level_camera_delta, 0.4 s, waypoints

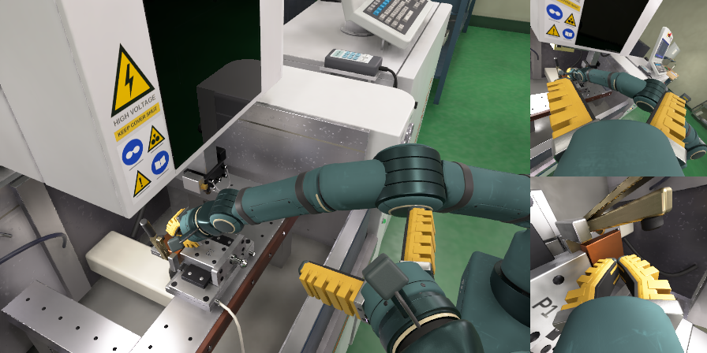R -203 685 644, -66 67 34, -59 -75 31, 0. L 97 332 296, -28 7 96, 90 -34 29, 87. Camera 1012, -1 63 78, 100 1 0

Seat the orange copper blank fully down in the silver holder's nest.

R510480480500500500501 L499501500500500500501
